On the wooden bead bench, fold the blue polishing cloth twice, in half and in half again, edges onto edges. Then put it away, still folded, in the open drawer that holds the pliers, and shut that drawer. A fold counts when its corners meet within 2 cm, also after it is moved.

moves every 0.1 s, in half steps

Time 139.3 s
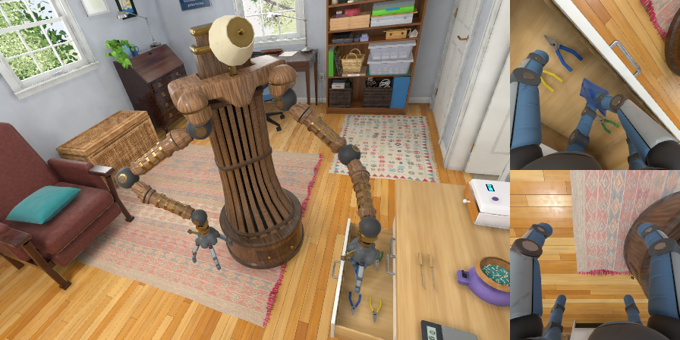C535 R390802487500600500591500540195t500390679i609500679m500609679r391500679e306679517 L575788435491599504407490535000t500511682i615500677m500492683r384500677e586698536

L492562504506500521500
L504552499503500509500
L514542496499500497500
L523534495495500490500
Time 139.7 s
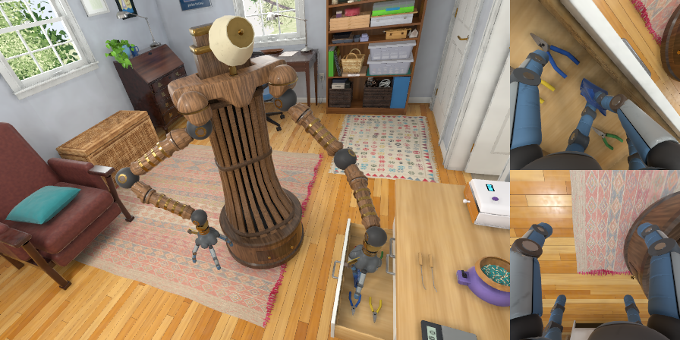C535 R390802487500600500591500540195t500390679i609500679m500609679r391500679e306679517 L576799435486599506408485535000t500511682i615500677m500492683r384500677e580700531

L523530493494500486500
L521532492495500484500
L519532493492500485500
L514528496492500485500
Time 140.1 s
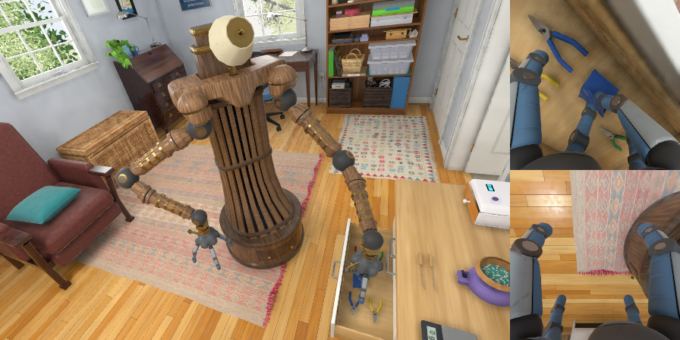C535 R390802487500600500591500540195t500390679i609500679m500609679r391500679e306679517 L581806433497600501407496535000t500511682i615500677m500492683r384500677e578702531

L509516499
L502506501
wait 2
Lt500481489
Lt500489492i508500496m500517491r492500496
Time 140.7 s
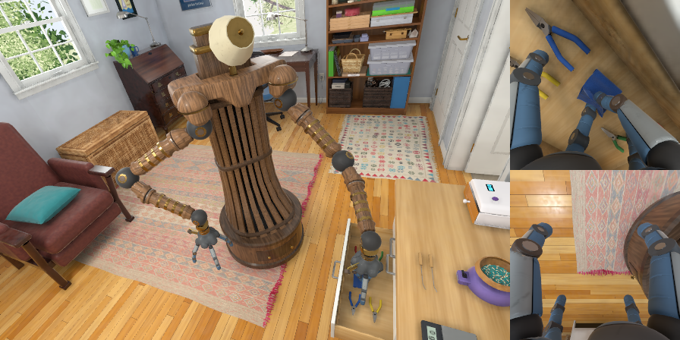C535 R390802487500600500591500540195t500390679i609500679m500609679r391500679e306679517 L582807433499600500407499536000t500511682i615500677m500492683r384500677e577703531

Lt500506498i520500489m500498497r480500489
Lt500512497i520500488m500484497r478500487
Lt500513498i516500489m500486495r480500486
Lt500510499i514500489m500479499r487500489
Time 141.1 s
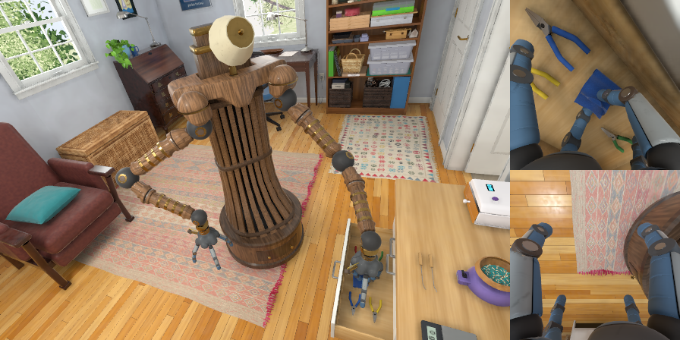C535 R390802487500600500591500540195t500390679i609500679m500609679r391500679e306679517 L582807433499600500407499536017t500522679i636500665m500485678r362500664e577703531

Lt500504500i510500493m500490500r492500493
Li506500495
Lt500499500
hold
hold
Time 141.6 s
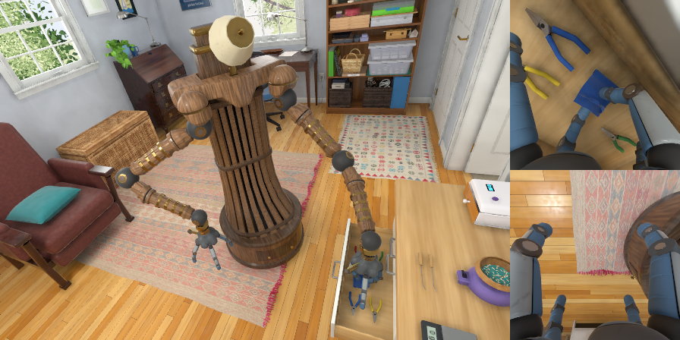C535 R390802487500600500591500540195t500390679i609500679m500609679r391500679e306679517 L582807433499600500407499536030t500525679i646500658m500475678r354500657e577703531

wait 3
L499498502
L502486501
L502472501e516486501
L502466501501500498500e518484503
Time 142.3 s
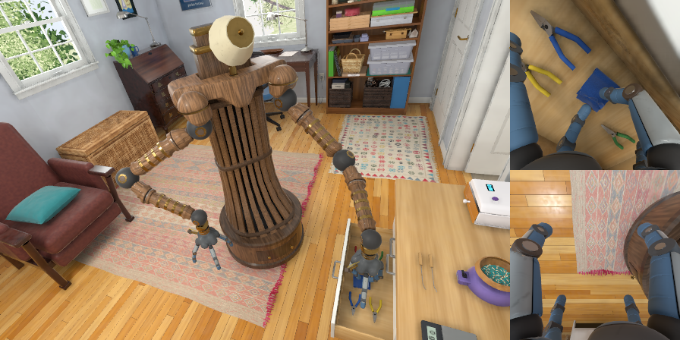C535 R390802487500600500591500540195t500390679i609500679m500609679r391500679e306679517 L582804433499600500406499535030t500525679i646500658m500475678r354500657e579702532

L501466503499500497500e517488505
L497456503496500492500
L492444504494500486500
L486436506494500479500
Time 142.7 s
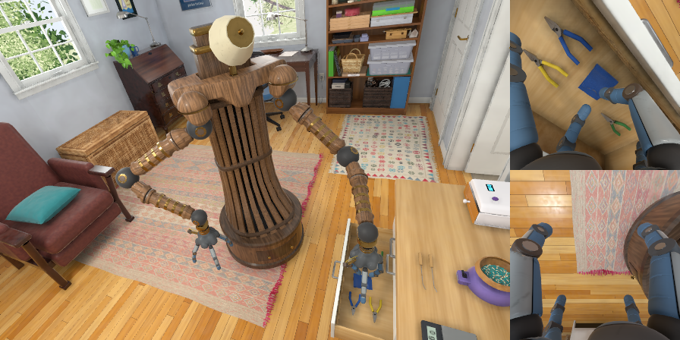C535 R390802487500600500591500540195t500390679i609500679m500609679r391500679e306679517 L582794433506600497407507535030t500525679i646500658m500475678r354500657e585700536

L485436508492500479500
L490460505496500486500e515486505
hold
hold
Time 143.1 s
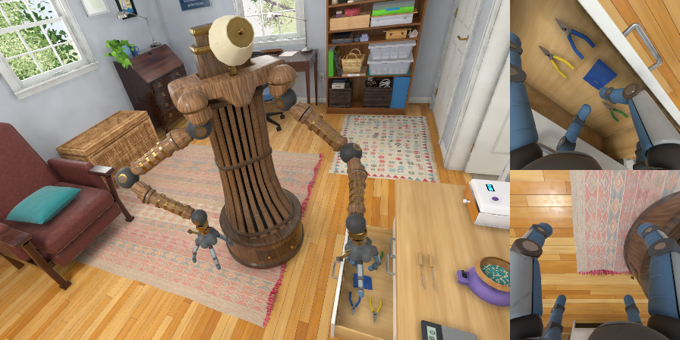C535 R390802487500600500591500540195t500390679i609500679m500609679r391500679e306679517 L580784434517598493408518535030t500525679i646500657m500475678r354500657e589698539

hold
L491476510493502487500t500498500m500502500
L484452518489502474500t500492500m500507500
L480448523487500467500t500490500m500511500
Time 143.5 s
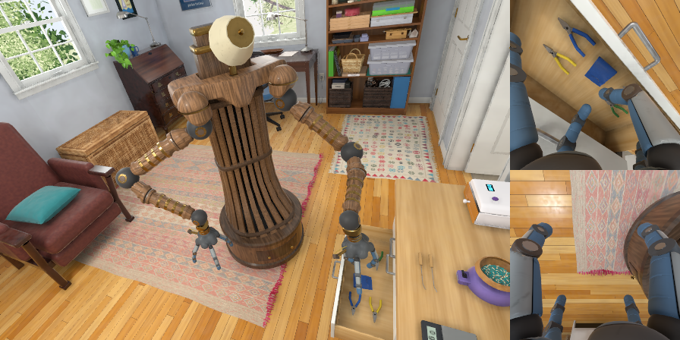C535 R390802487500600500591500540195t500390679i609500679m500609679r391500679e306679517 L579781435523597490410525535028t500523679i646500657m500476678r354500657e591698542

L476458528487500467500t500497499i499500501m500505498r501500501e513492506
L465474544489500469500t500499500i501500500m500501500r499500500e508498509
L452486558489500469500t500497500m500503500e499510510
L444496566489500467500t500496498i498500501m500506498r502500502e491518508
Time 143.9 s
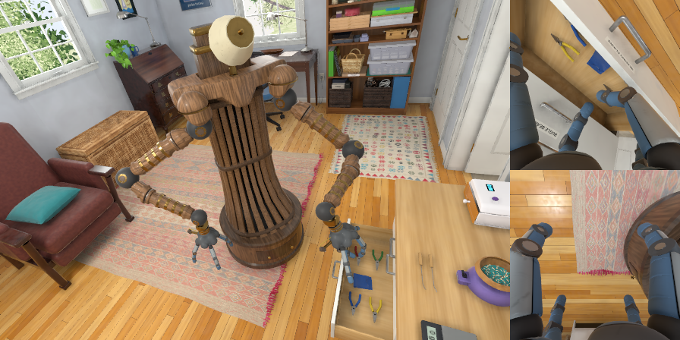C535 R390802487500600500591500540195t500390679i609500679m500609679r391500679e306679517 L571772444548585480421552531014t500516679i647500657m500482679r353500657e593699545

L442504570491498468500t500499500i499500500m500501500r501500501e485522502
L442506572491498470500t500500501m501500500e478522495
L442510570489498469500t500496498i499500502m500505497r503500502e474522490
L450522560491500470500t500499500i501500500m500500501r500500499e466524483
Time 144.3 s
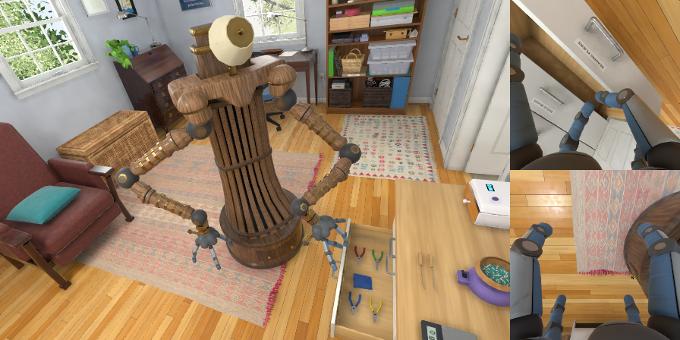C535 R390802487500600500591500540195t500390679i609500679m500609679r391500679e306679517 L559772459567570473435572525008t500514678i645500658m500486677r355500659e589704546

L460538546493500475500t500498499i500500501m500502499r500500499e459528483
L476558528494498479500t500496498i495500504m500506497r503500503e459530485
L488572513495498484500t500501501i500500499m500499501r498500499e456532486
L494576506496500486500t500498499i500500499m500504498r502500502e457532489
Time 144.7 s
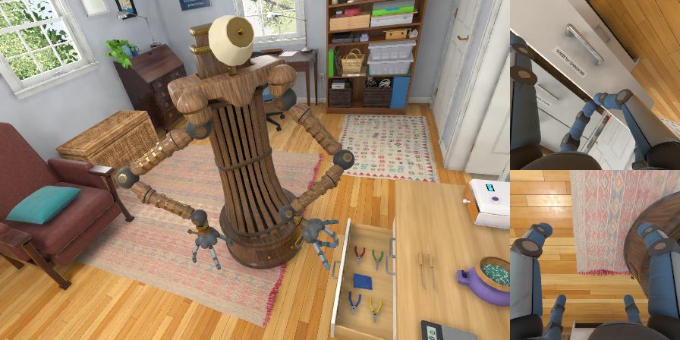C535 R390802487500600500591500540195t500390679i609500679m500609679r391500679e306679517 L554783466577556470448583520001t500510676i640500663m500490676r356500659e580711543

L501570503496500486500t500495497i500500499m500508495r507500506e463526492
L513546498496500492500t500501501i506500495m500498501r499500499
L521520492t500499500i506500495m500500501r500500499
L518504495t500502501i503500498m500497502r503500502
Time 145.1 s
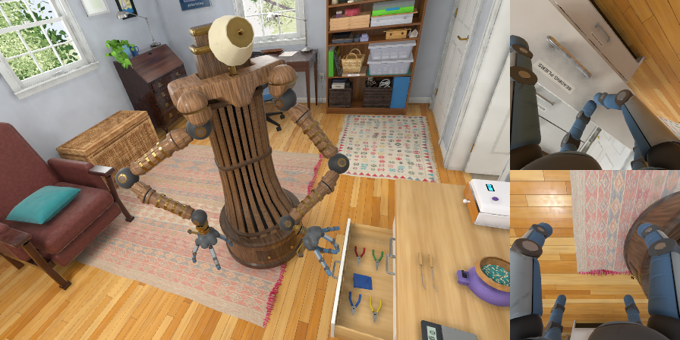C535 R390802487500600500591500540195t500390679i609500679m500609679r391500679e306679517 L556793465581550469454587518001t500510677i642500661m500490676r358500661e575714542

Lt500497498i498500502m500504498r508500506
Lt500504502i503500497m500496503r495500496
hold
L500502500
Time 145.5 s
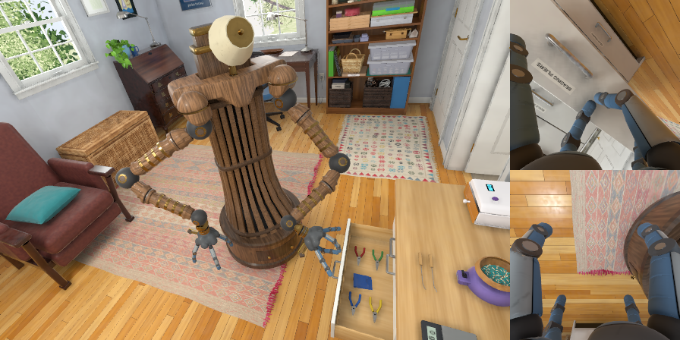C535 R390802487500600500591500540195t500390679i609500679m500609679r391500679e306679517 L557793465581550469453586518005t500512678i644500660m500488678r357500660e576714543

L509502497
L519502493
L535500490
L549502484e521482500
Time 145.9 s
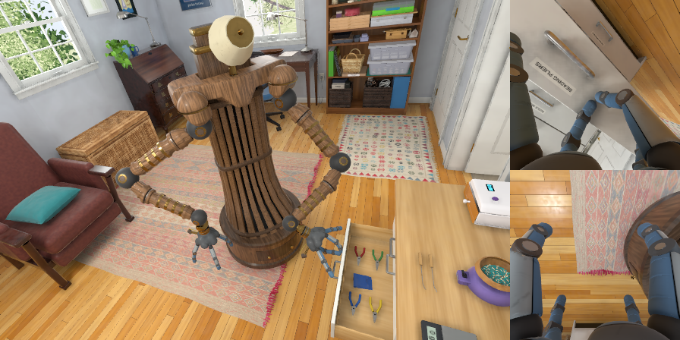C535 R390802487500600500591500540195t500390679i609500679m500609679r391500679e306679517 L560793463581550469453586518000t500514679i646500658m500494674r354500658e577713543

L563502478m500491505e525478500
L575502475m501484509e529478503
L577504474500500500500m501481511e528478505
L575502473m501478512e526478504
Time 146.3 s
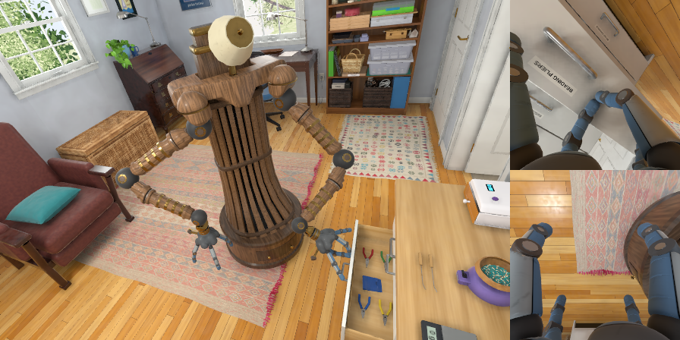C535 R390802487500600500591500540195t500390679i609500679m500609679r391500679e306679517 L573793459581550469453587518000t500515679i646500658m500498672r354500658e582709543

L575502475m501476512e526478504
L575500475m501474513
L577500474m500472513
L577498474m501470514
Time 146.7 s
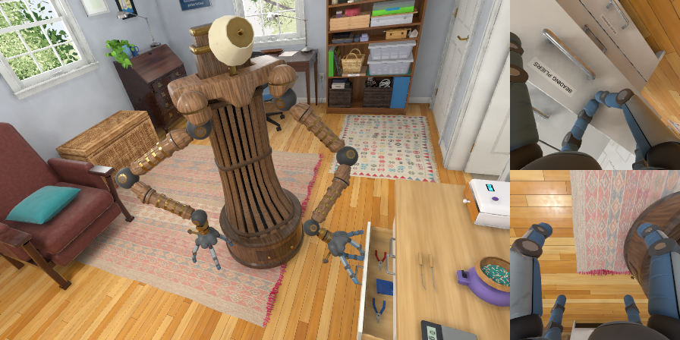C535 R390802487500600500591500540195t500390679i609500679m500609679r391500679e306679517 L586794453581550469453586519000t500514679i646500658m500496673r354500658e587706544

L575498475m501468514
L572498477m501467514e518478497
L563496480m500466513
L553494483m500466513
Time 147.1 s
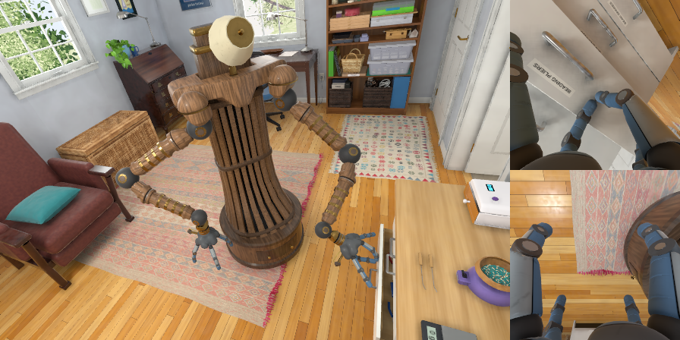C535 R390802487500600500591500540195t500390679i609500679m500609679r391500679e306679517 L599794448580551469453586519004t500514679i646500658m500491677r354500658e589703544

L547496485m500467512
L544496487m500468511
L537496490
L532496493m500471510
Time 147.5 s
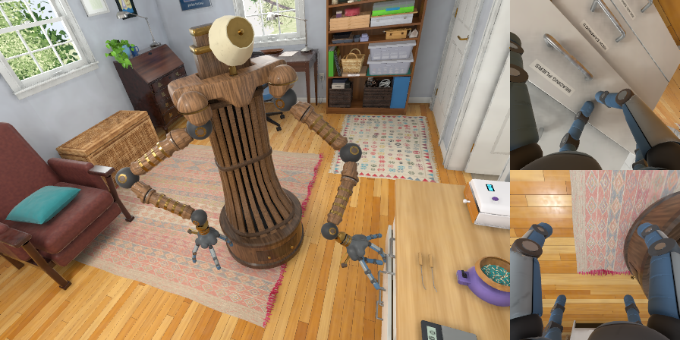C535 R390802487500600500591500540195t500390679i609500679m500609679r391500679e306679517 L605794446580551469453586519011t500514679i646500658m501484680r354500658e590702545

L527496494
L525496493m499474509
Lm499476508
L518498497m499477507
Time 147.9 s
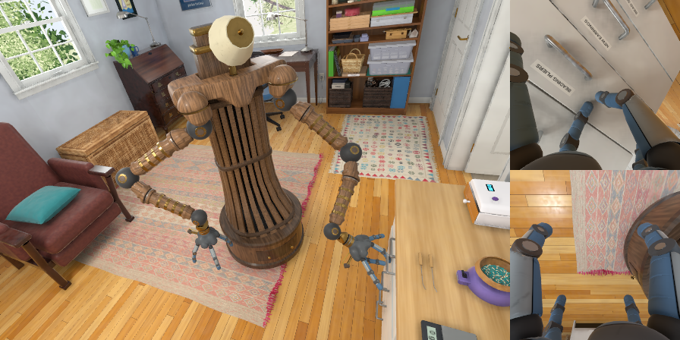C535 R390802487500600500591500540195t500390679i609500679m500609679r391500679e306679517 L608794445580551469453586519013t500514679i646500658m500481681r354500658e591702545

L515498498m500479507
Lm500480507
Lm500481507
Lm499482506
L515498498m499483506
L518498497m499484506
